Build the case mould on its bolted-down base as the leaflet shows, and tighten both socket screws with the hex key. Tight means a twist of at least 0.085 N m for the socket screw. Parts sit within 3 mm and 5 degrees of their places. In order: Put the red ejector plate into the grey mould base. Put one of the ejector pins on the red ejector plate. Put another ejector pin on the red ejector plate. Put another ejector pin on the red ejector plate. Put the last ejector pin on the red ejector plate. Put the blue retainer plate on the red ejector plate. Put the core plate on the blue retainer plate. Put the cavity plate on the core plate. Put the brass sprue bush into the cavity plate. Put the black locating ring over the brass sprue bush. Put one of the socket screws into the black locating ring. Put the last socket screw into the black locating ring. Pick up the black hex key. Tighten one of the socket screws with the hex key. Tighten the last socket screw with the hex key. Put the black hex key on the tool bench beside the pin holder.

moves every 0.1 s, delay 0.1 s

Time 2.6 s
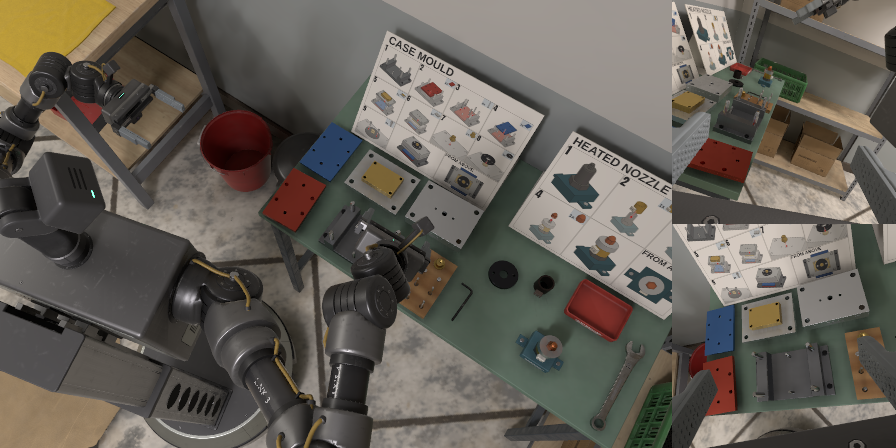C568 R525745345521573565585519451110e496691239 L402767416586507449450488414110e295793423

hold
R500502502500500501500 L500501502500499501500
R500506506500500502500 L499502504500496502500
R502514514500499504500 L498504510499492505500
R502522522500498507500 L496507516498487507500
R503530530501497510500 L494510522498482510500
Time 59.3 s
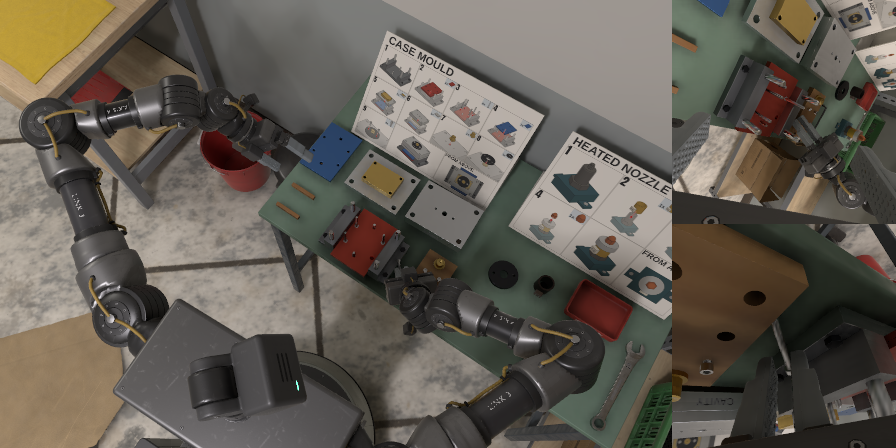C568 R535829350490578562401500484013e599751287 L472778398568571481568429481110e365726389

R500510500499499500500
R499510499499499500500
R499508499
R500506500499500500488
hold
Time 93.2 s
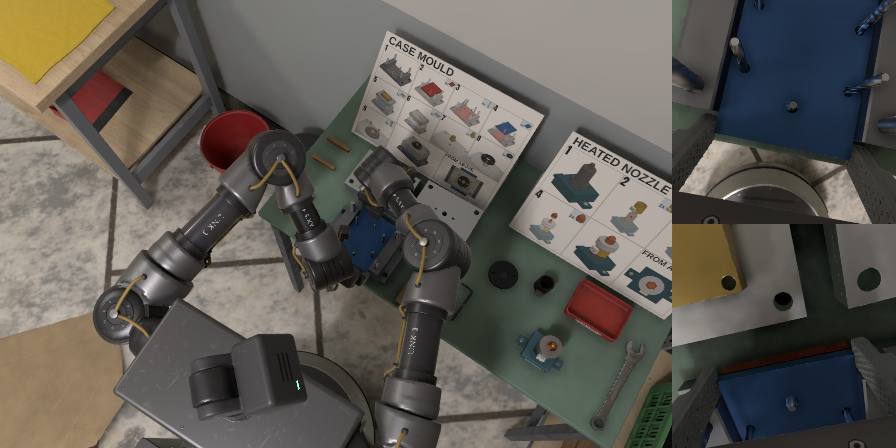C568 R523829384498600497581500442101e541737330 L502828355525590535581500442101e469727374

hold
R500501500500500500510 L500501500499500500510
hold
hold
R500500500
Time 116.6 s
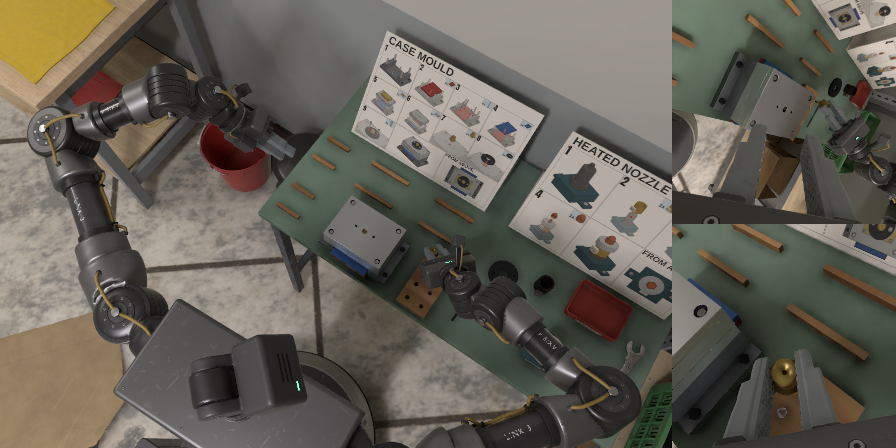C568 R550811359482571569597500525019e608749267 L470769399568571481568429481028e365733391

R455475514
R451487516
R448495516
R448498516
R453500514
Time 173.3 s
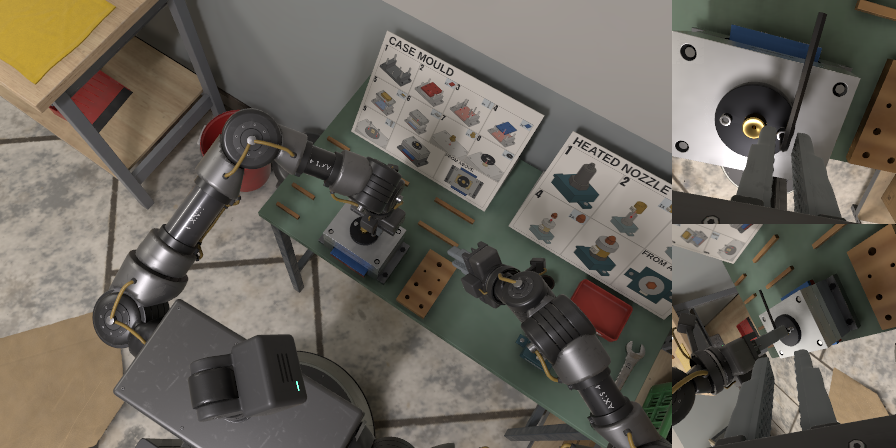C568 R554764338460571558540571442018e610723242 L518802367500600499582500443022e461709374

L500499500500500500536
hold
hold
hold
L507500504500499500500
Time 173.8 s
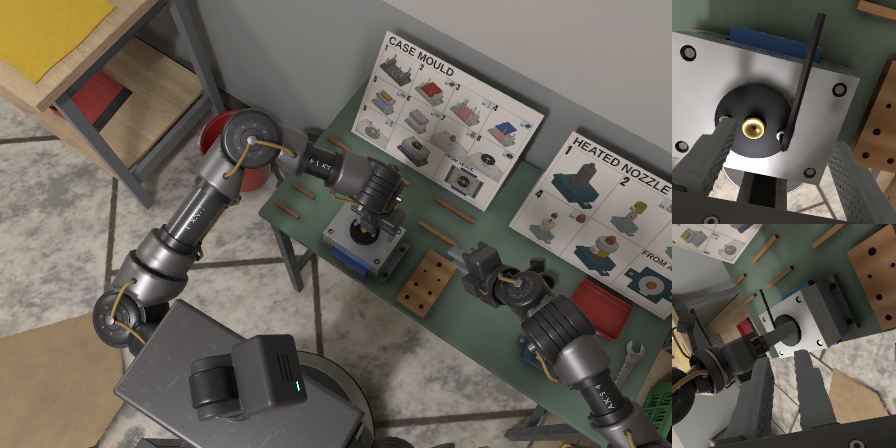C568 R554764338460571558540571442018e610723242 L518802367500600499582500443072e461709374

L519501511500497500500
L531501509500496500500
L539500498501495500500
L536500483501495500500
L525500469501495499500
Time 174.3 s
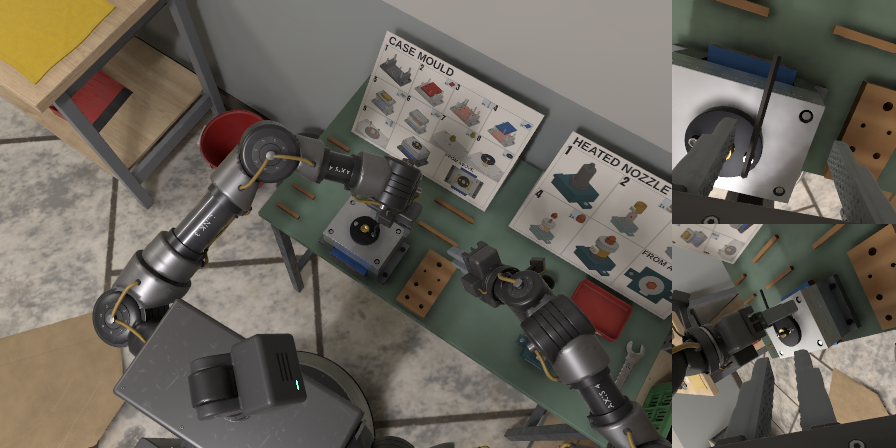C568 R554764338460571558540571442018e610723242 L529802370499600499585500447072e470712367

L508500463500495499500e508497489
L490500463500495499500
L474499473500495500500
L463499486500495500500
L462500504500495500500
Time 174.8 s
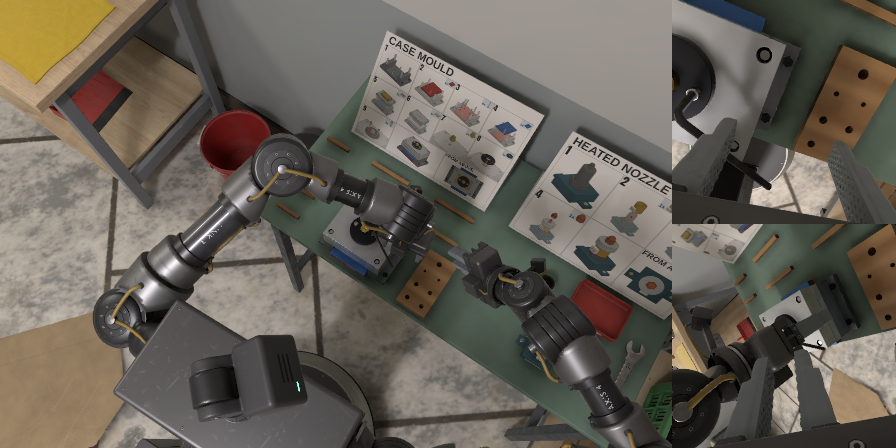C568 R554764338460571558540571442018e610723242 L533802354500600500589500454072e473711364

L465500520499495500500
L477500533499495500500
L493501541500495501500
L511501539500495501500
L527500531500495500500
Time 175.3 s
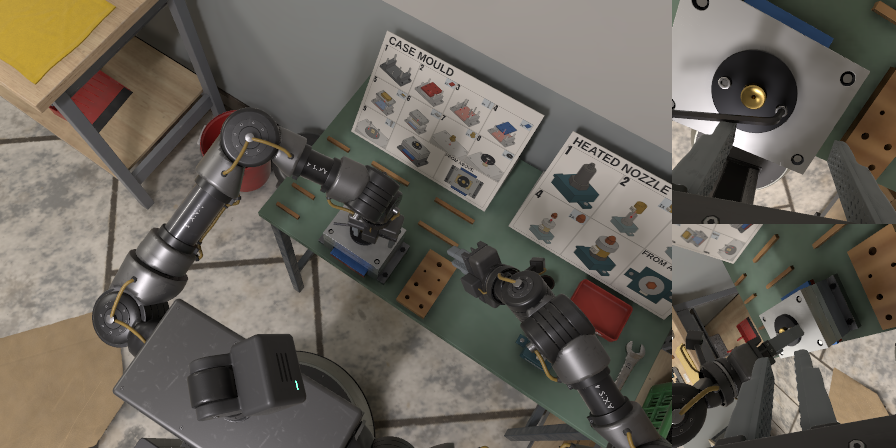C568 R554764338460571558540571442018e610723242 L517802364501600500593499464072e460711375

L537500517500496500500
L540500500501496500500
L535500482501495500500
L525500468501495500500
L508500463500495500500
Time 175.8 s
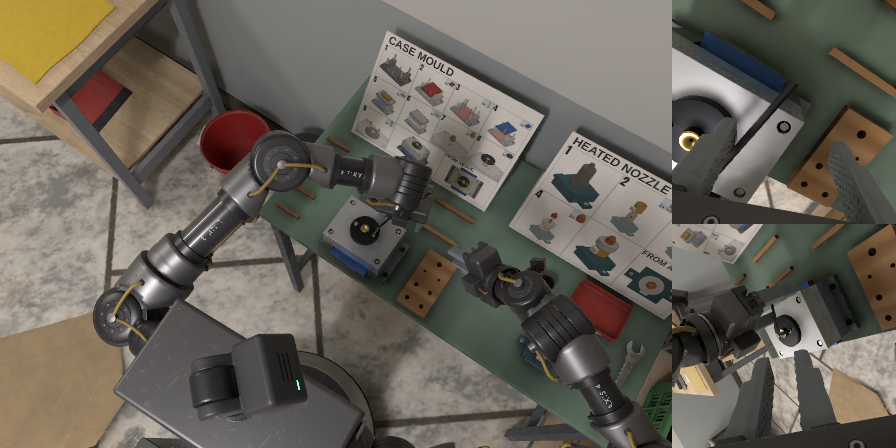C568 R554764338460571558540571442018e610723242 L534803369500600499596500472072e474716365

L489499464500495499500e494493504
L473499473500495499500
L462499487500495500500
L461500504500495500500
L465501521500495500500
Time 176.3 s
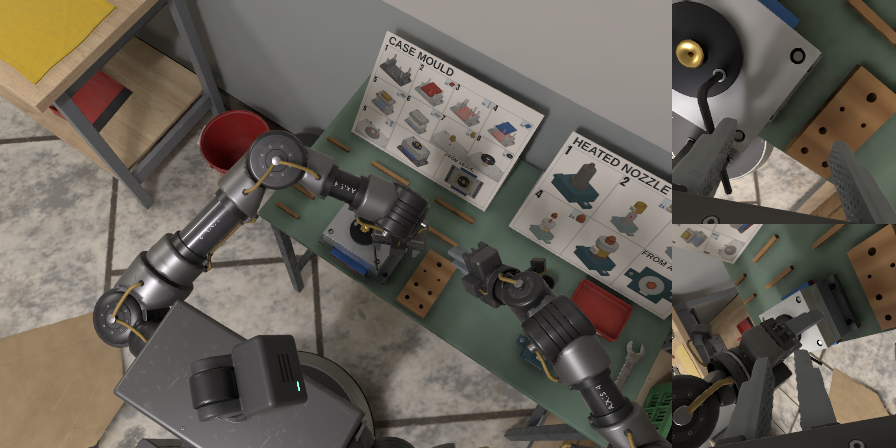C568 R554764338460571558540571442018e610723242 L527802354500600500598500481072e470714368

L477501534499495500500
L493500541499495501500
L511500539500495501500
L527500531500495500500
L537500516500496500500
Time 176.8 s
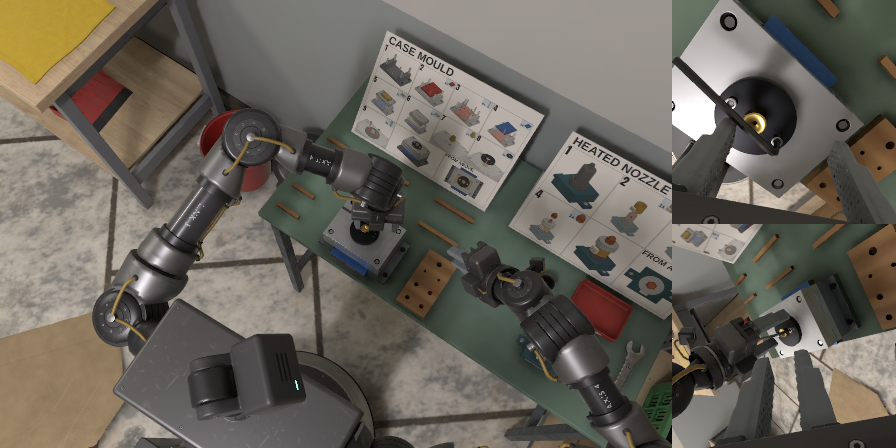C568 R554764338460571558540571442018e610723242 L519803371500600500599500490072e461714376

L541500499501496500500
L535500482501495500500
L523500468501495500500
L506500463501495500500
L489500464500495499500e492489505
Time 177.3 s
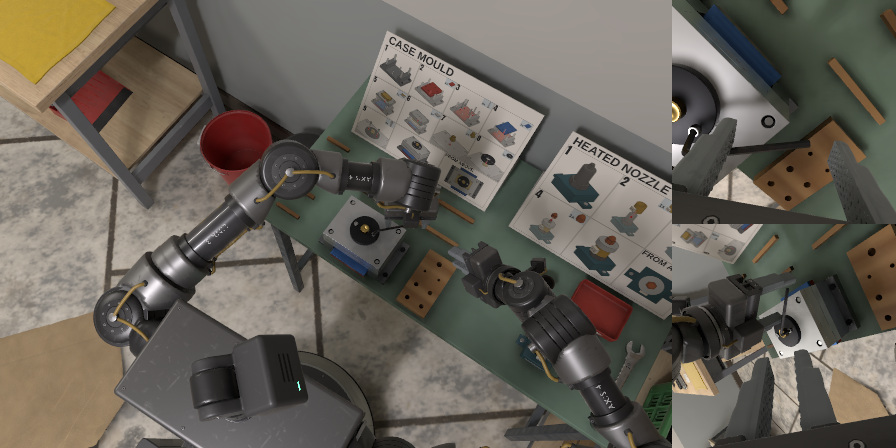C568 R554764338460571558540571442018e610723242 L537803368500600500600500498072e476719363

L473500473500495499500e479484517
L462499487500495500500e471487525
L460499504499495500500e468494529
L464500522499495500500e468497528
L477501534499495500500
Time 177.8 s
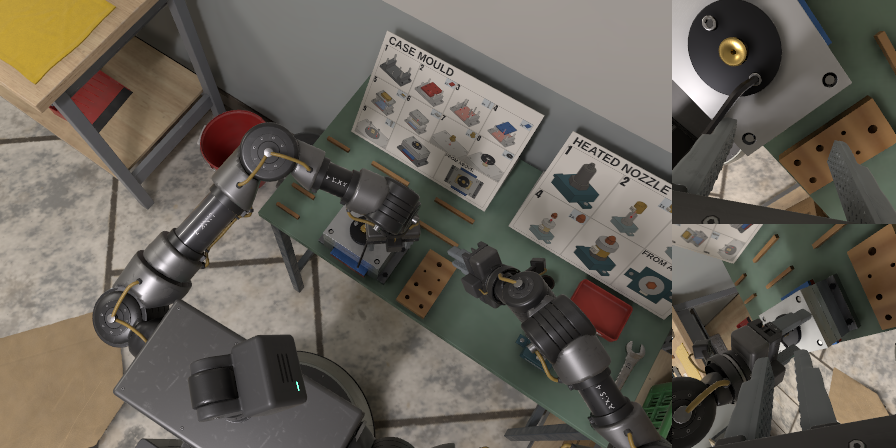C568 R554764338460571558540571442018e610723242 L524803358501600500600499507072e466714372

L493500541500495501500
L511500539500495501500
L527500531500495500500
L536500515500495500500
L540500498501495500500
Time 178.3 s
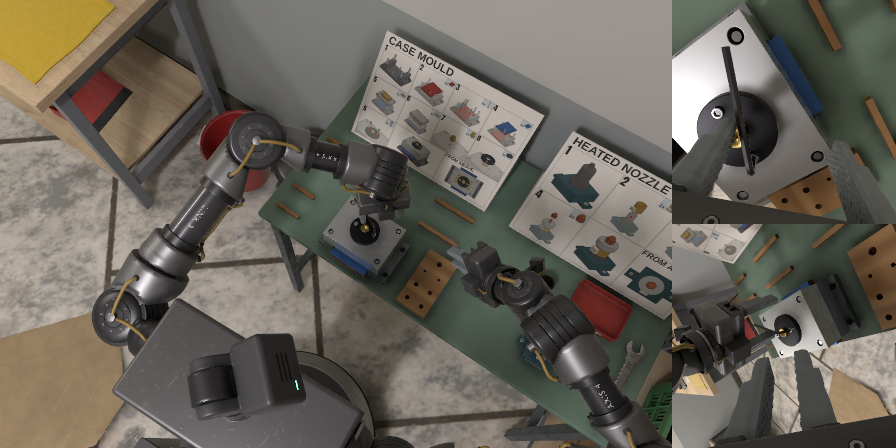C568 R554764338460571558540571442018e610723242 L523803376500600499599500516072e464716375

L535500482501496500500
L523500468501495500500
L505500463501495500500
L487500464500495499500e490489507
L472499475500495499500e478485518
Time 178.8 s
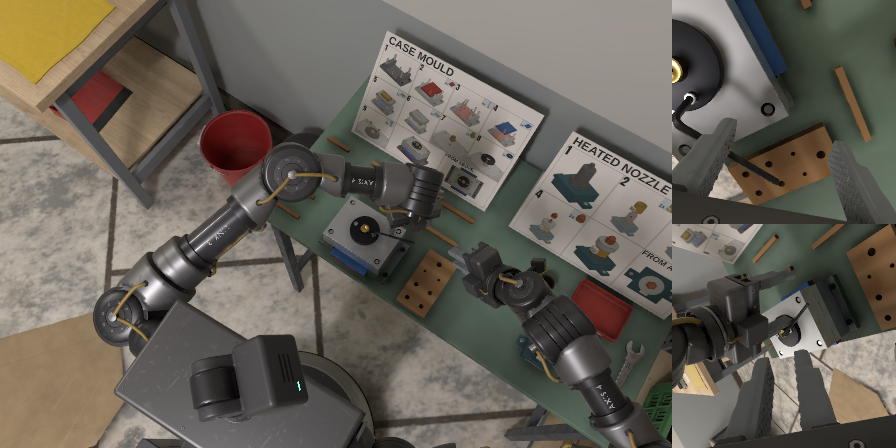C568 R554764338460571558540571442018e610723242 L537803366499600500597501525072e476719363

L461499487500495500500e470489526
L460499505500495500500e467494529
L464500522499495500500e467496527
L477500534499495500500
L493501541499496501500
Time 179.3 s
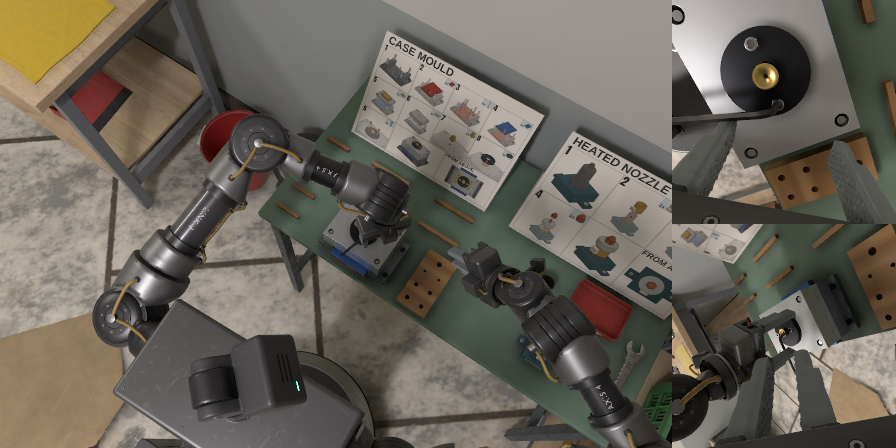C568 R554764338460571558540571442018e610723242 L520803364501600501594499534072e462714376

L511501539500495501500
L527500530500495500500
L537500515501495500500
L540500498501495500500
L533500481501495500500
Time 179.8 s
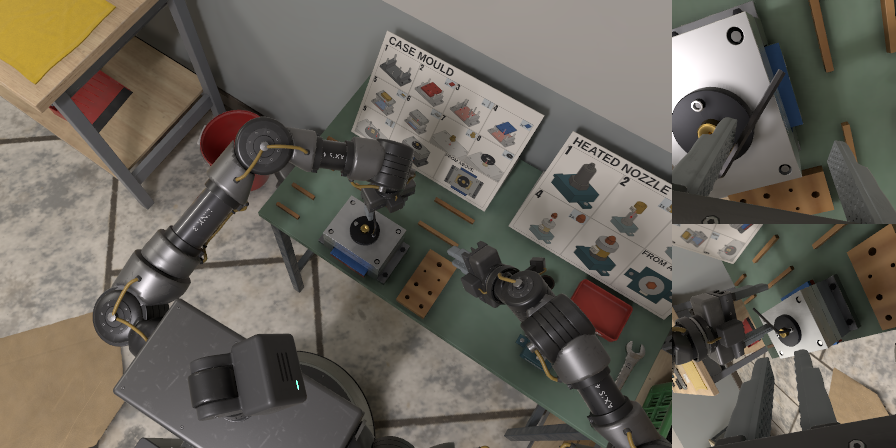C568 R554764338460571558540571442018e610723242 L526803380500600500591500542072e467717373

L522500467500495500500
L504500463500495500500
L486500464501496499500e489488508
L471499474500495499500e476483519
L460499488500495500500
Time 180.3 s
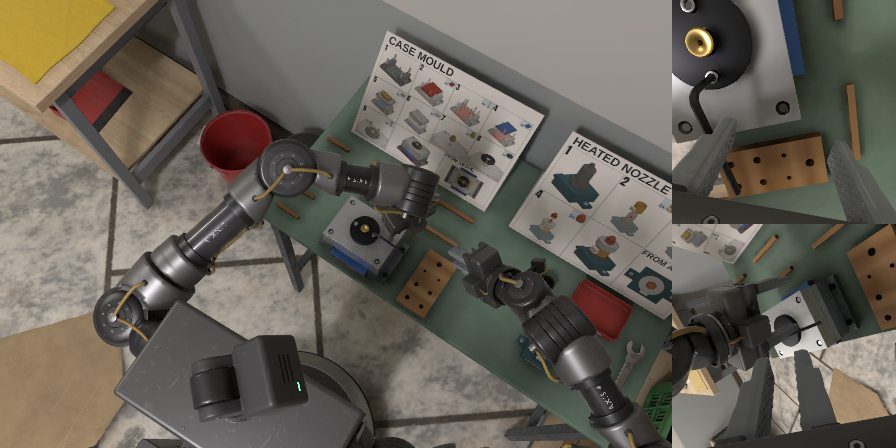C568 R554764338460571558540571442018e610723242 L534803365500600501587500549072e474718366

L459500505499495500500
L464500522499495500500
L478500535499495500500
L493500541500495501500
L503500534500496501500
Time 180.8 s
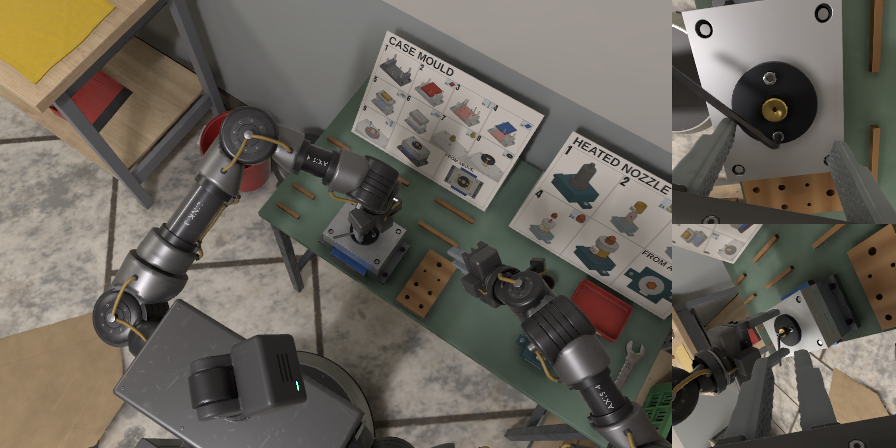C568 R554764338460571558540571442018e610723242 L516803370501600500582499557072e458714379

L504500517
hold
hold
hold
L499500496499499499500
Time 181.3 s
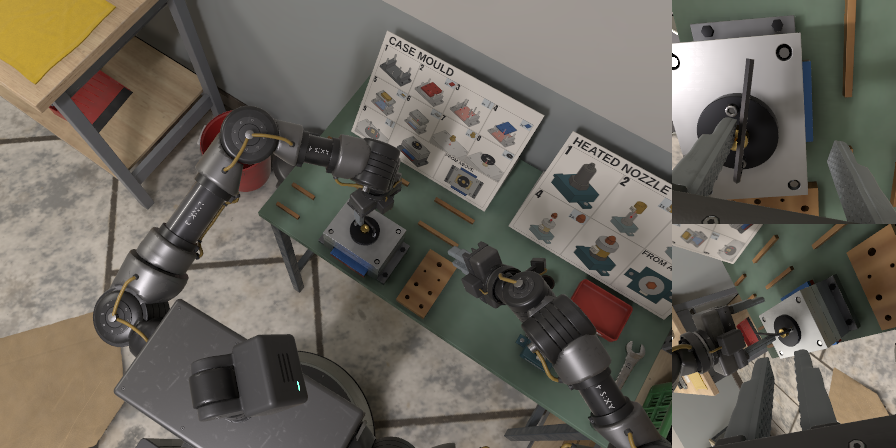C568 R554764338460571558540571442018e610723242 L517803379500600500580500560072e458715379

L499500490498498498495
L498500481497497497500
L497499475495496496500
L497499477495497497495e491501506
L498499484497498498500
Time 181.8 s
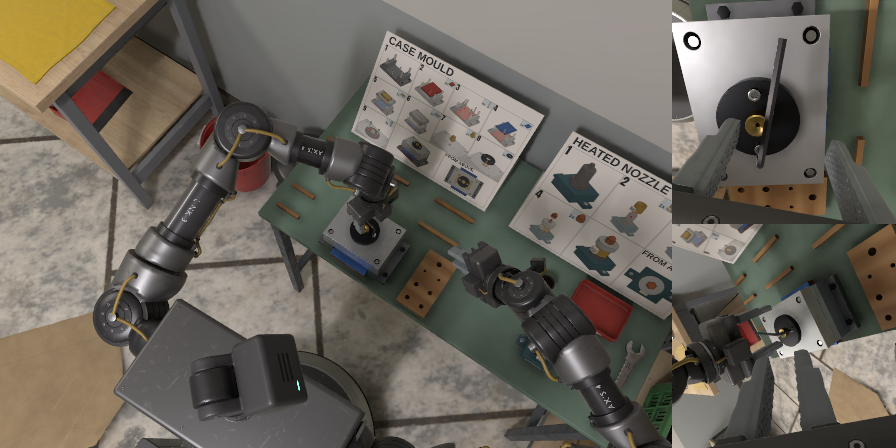C568 R554764338460571558540571442018e610723242 L516803372504600496577499563067e455717382

L499500492499498499495
L500500497
L500500500499500500495
hold
L500500500500500500495
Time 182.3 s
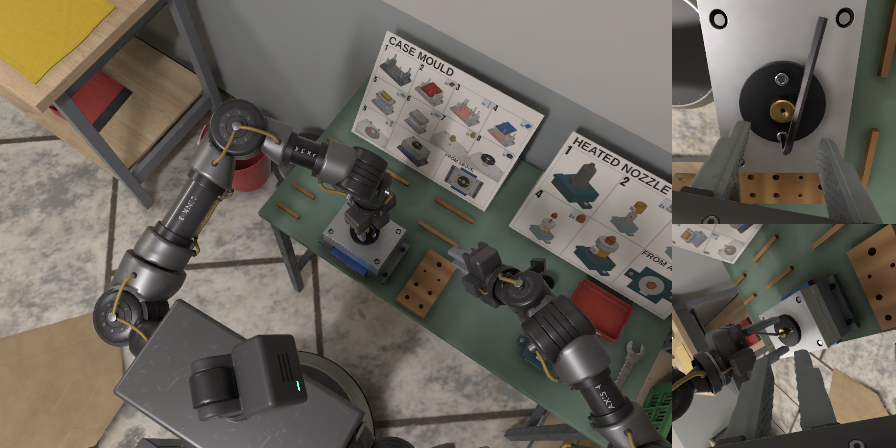C568 R554764338460571558540571442018e610723242 L516803367506600493576500565052e453717383

hold
L500500500500500500495
hold
L500500500500500500495
hold
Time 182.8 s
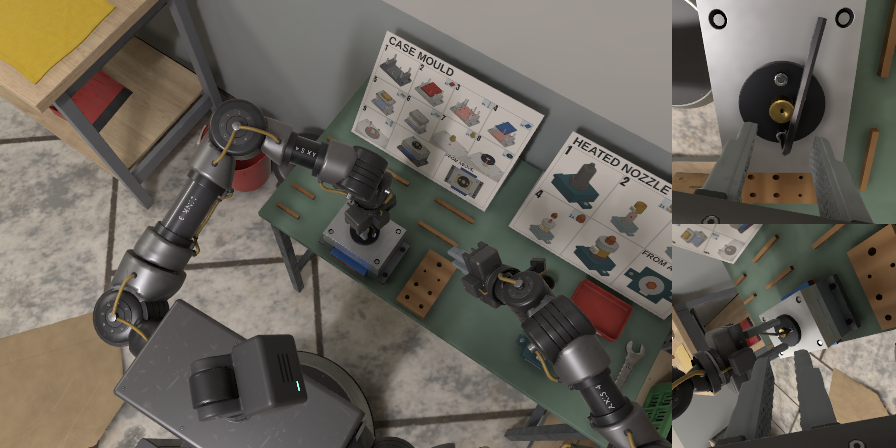C568 R554764338460571558540571442018e610723242 L516803368506600493576500565042e453717383

L500500500500500500495
hold
L499499500500500500495
hold
L500500500500500500495
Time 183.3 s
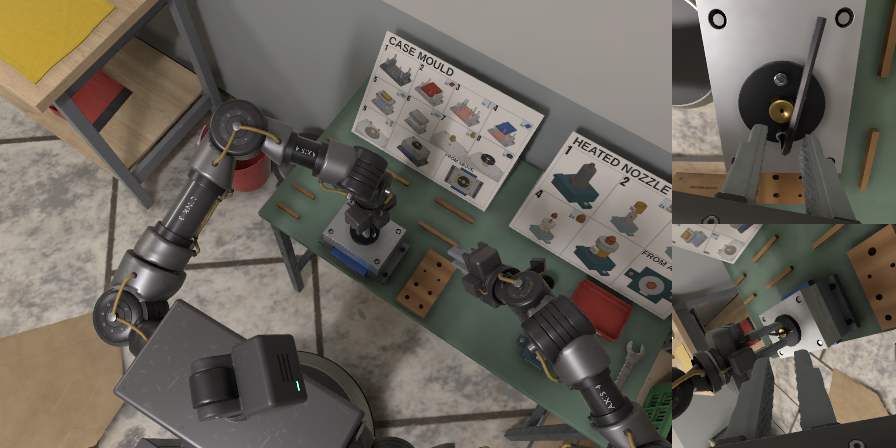C568 R554764338460571558540571442018e610723242 L516803368506600493576500565027e453717383

hold
L500500500500500500495
hold
L499499500500500500495
hold
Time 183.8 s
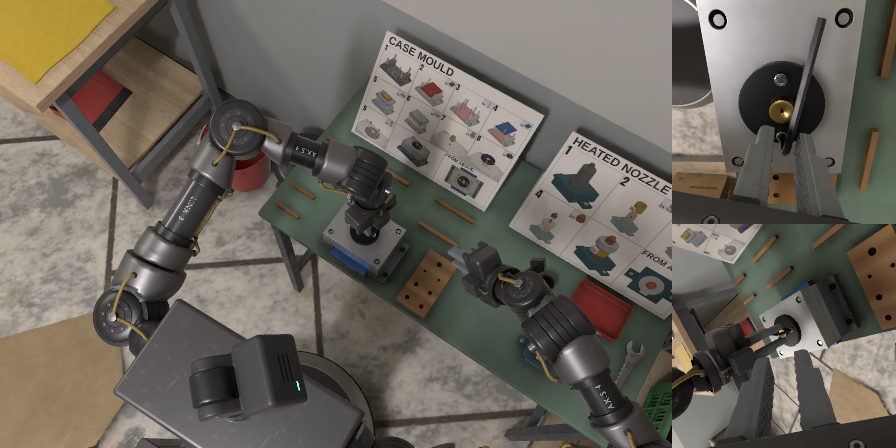C568 R554764338460571558540571442018e610723242 L516803368506600493576500565017e453717383

L500500500500500500497
hold
L500500500500500500497
hold
hold
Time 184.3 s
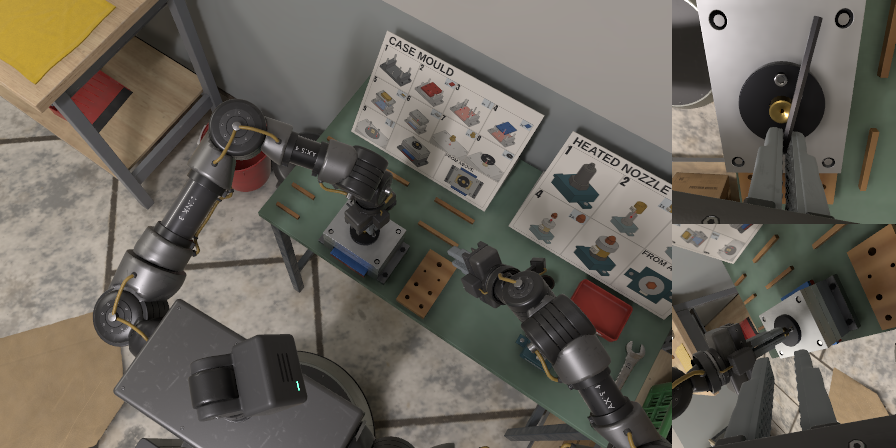C568 R554764338460571558540571442018e610723242 L516803368506600493576500565005e453717383

L500500500500504500500
L501500500500519500497
L502500500500536500500
L503500500500545500500
L503500500500547500505e512488487
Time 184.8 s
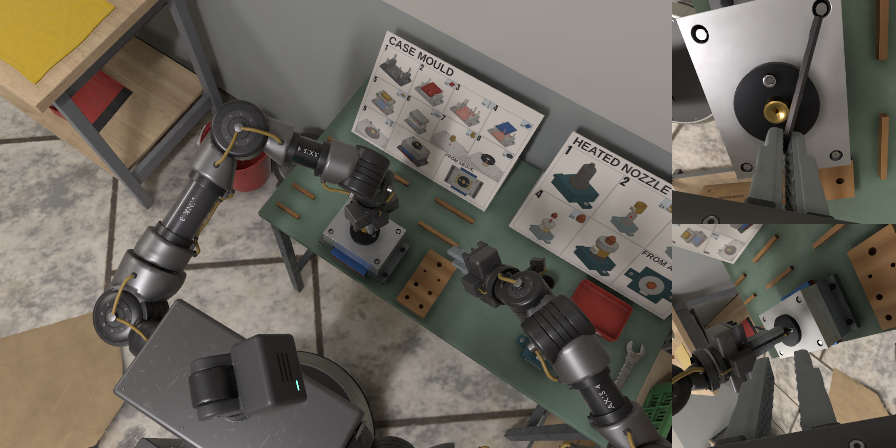C568 R554764338460571558540571442018e610723242 L516803368504600492590500543004e455715381

L503500499500547500500
L503501499500547500500
L502501498499547500500
L502501498499546499500
L501501498500540500500
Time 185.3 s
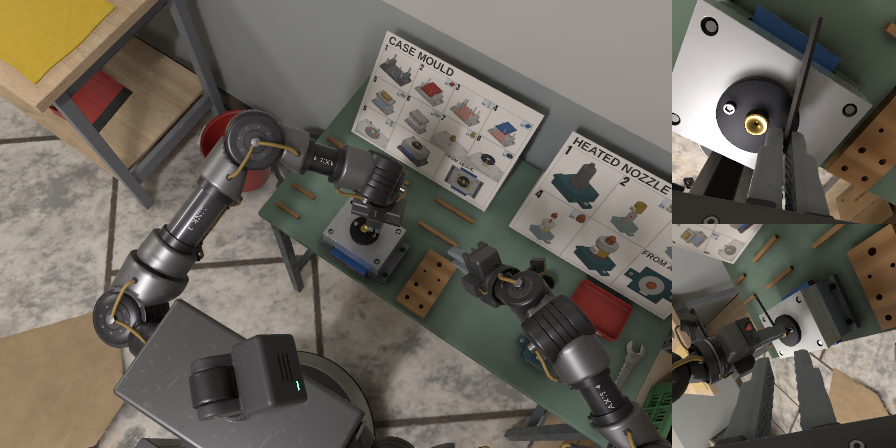C568 R554764338460571558540571442018e610723242 L518803368496600491592501462004e462710374

L501501498500533500500e509490486
L500501498500530500500
L500501498499529500500
L500501498499529500500e506498494
L500501498500529501500e505501496
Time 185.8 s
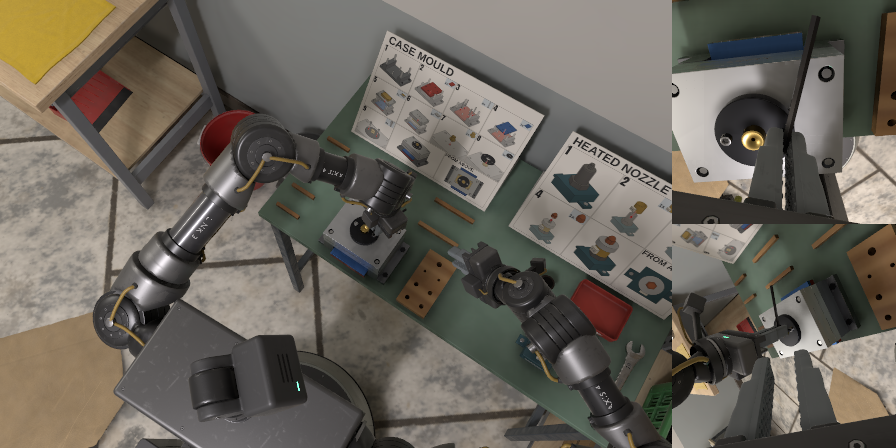C568 R554764338460571558540571442018e610723242 L519803367492600495553500415005e466705367

L499501498500529500500e504503498
L499501498500526500500
L499501499499518501500
L499501499500509501500
hold
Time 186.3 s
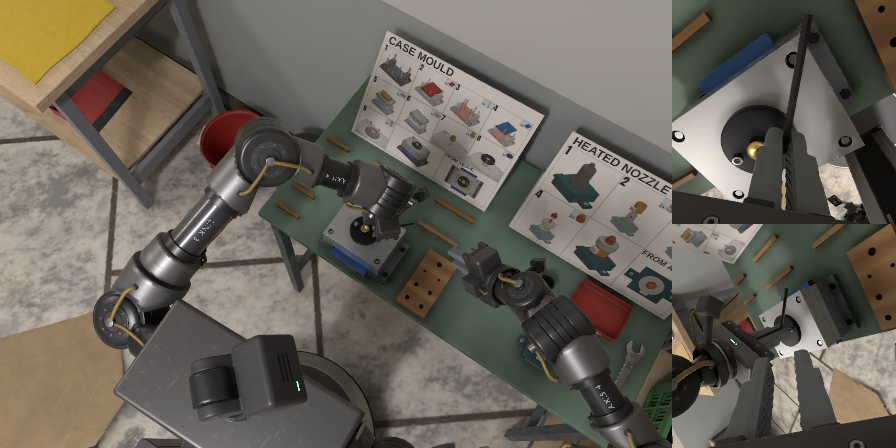C568 R554764338460571558540571442018e610723242 L519803366491600499512500401005e468705365

hold
hold
R499500501501498498504 L499501500500493500500
R498501503502495496500 L499501501500486500500
R496502506504491492500 L500499501500488500500
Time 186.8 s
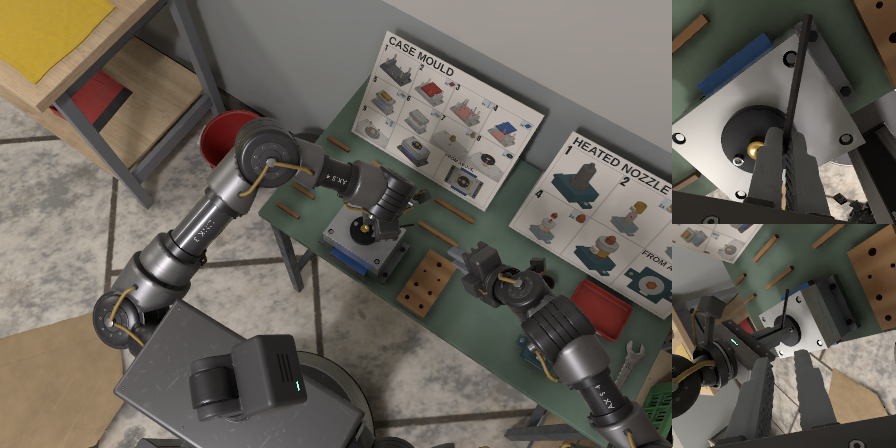C568 R554764338460571558541571443018e610723242 L519803366491600499513500401005e468705365

R493503509507487488500 L500495501
R492503512509483485500e497493516 L500490500
R491504512510480483500e496492518 L500484500499500500500
R491504513510479482500 L499476502496499499500
R490504514511479481500 L498470504492497496500
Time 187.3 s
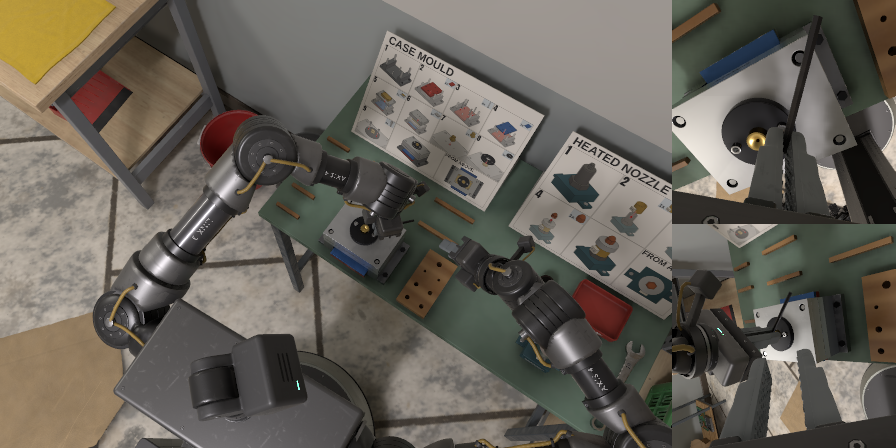C568 R552765342461572557564566461022e609720249 L519801366491600498523500403004e467703365

R490504515511479481500 L497474506486495493500
R490504514511479481500 L496481508480494490500
R490505514510479482500 L496487510476493489500
R491505515510479482500 L496488511475492489500
R492504514511479482500 L496488510476493489500
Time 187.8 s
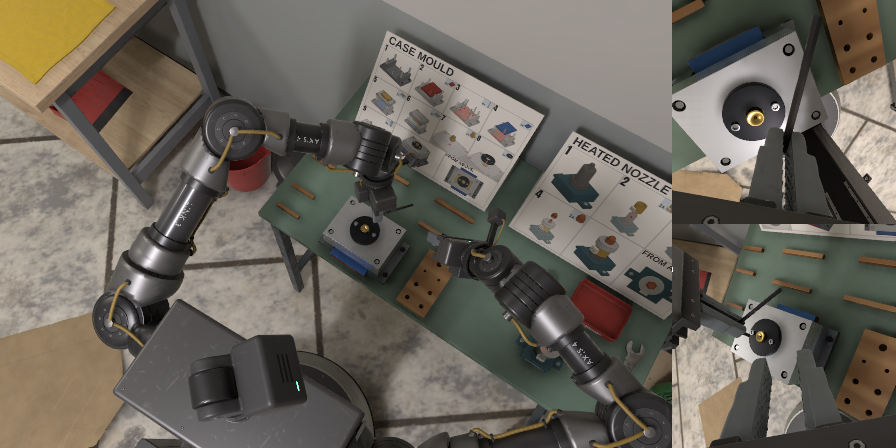C568 R546768350464574557592540506022e606718260 L518788369505596471529471409004e452703378

R492504513511479482500e493494516 L497488509478493489500
R491504513511479481500 L497489508480494490500
R490503514511479481500 L497490508483495492500
R491503514511479482500 L498493506488496494500
R491504514510479482500 L499496503493498496500
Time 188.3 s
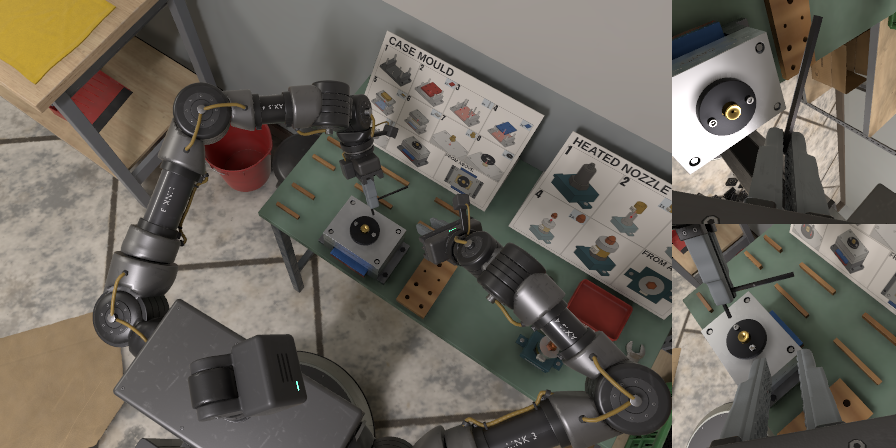C568 R542770358467575558589503546022e603716269 L516782374525576440530435430004e436716391

R492504513510479482500 L500498501497499498500
R491504513511479482500
R491504514511479482500
R491504514511479481500
R491503514511479481500e491495514
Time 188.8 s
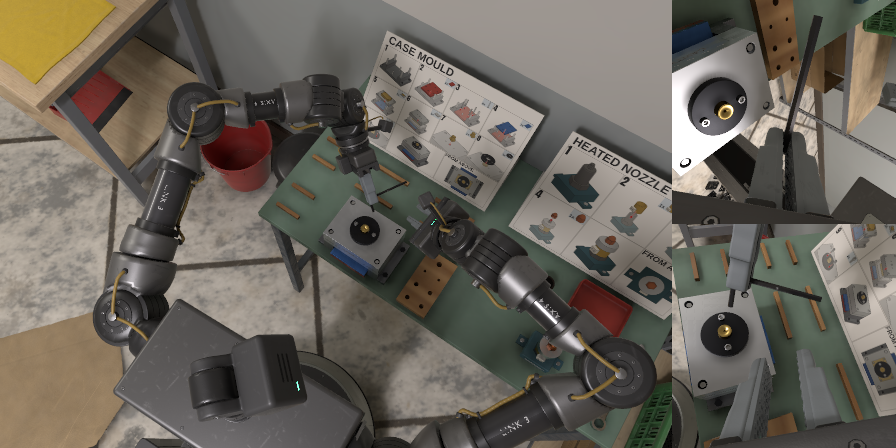C568 R537772365469574559560467572022e599715277 L516781375529571436529429435004e433719393

R490503514511479482500
R491503514511479482500
R491504514510479482500
R491503514510479482500
R490504513510480482500
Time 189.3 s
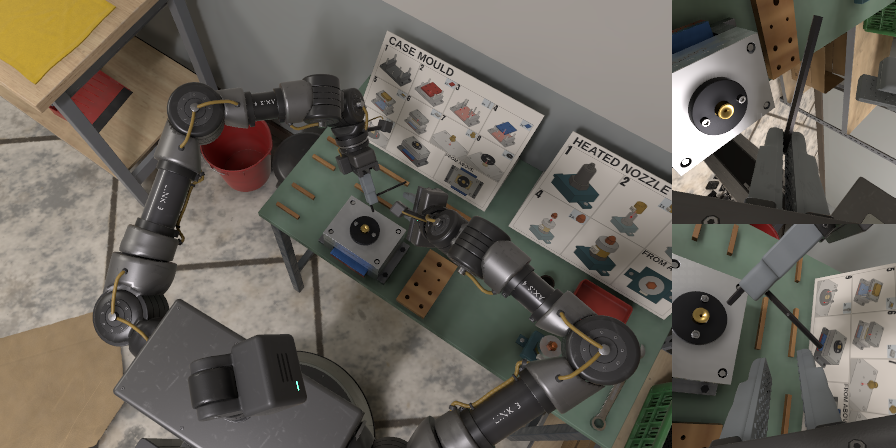C568 R533774372471573562520441578022e595714285 L516781375529571436529429435004e433719393

R492503512510482483500
R493502511509484486500
R495501507506489490500
R497501504503493494500 L500500499
hold
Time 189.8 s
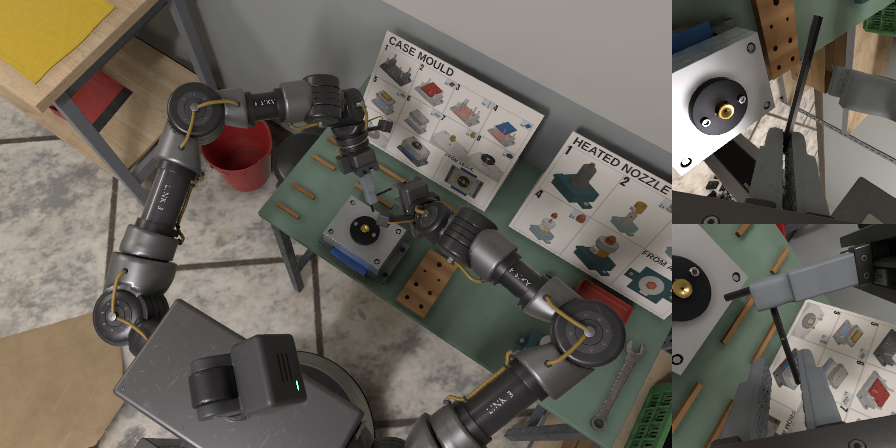C568 R529776378471571564476430567022e592715290 L516781375529571436529429435004e433719393

R499500500501499499500
hold
R500500500
hold
hold
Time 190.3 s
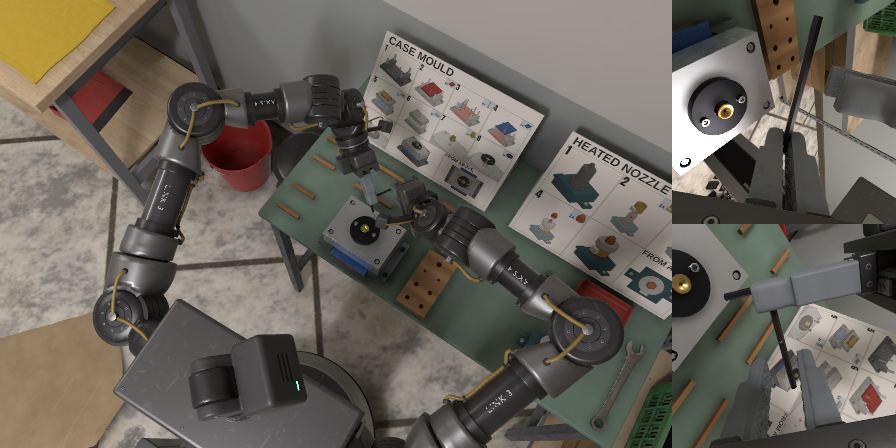C568 R528776379471571565471429564022e591715291 L516781375529571436529429435004e433719393

hold
R498504503500499500500
R496507506
R495509508
R496508508500499500495
R497505505
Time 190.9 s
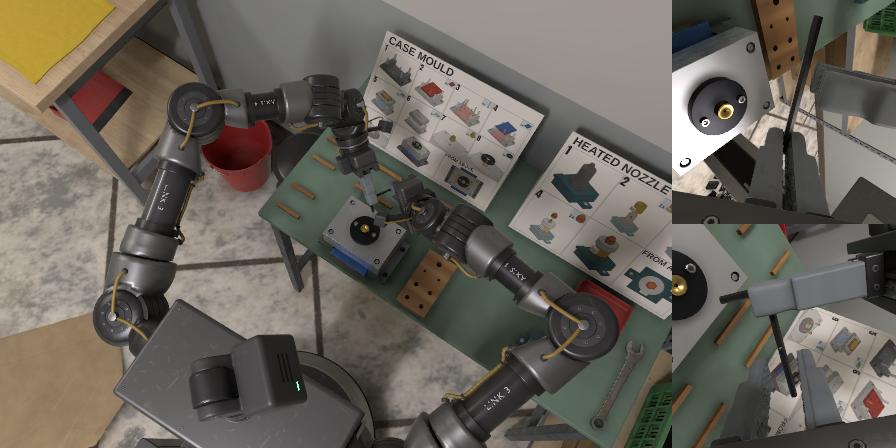C568 R527778381470571564470429564022e590716293 L516781375529571436529429435004e433719393

hold
R500500499500500500495
hold
R500500500500500500496
hold
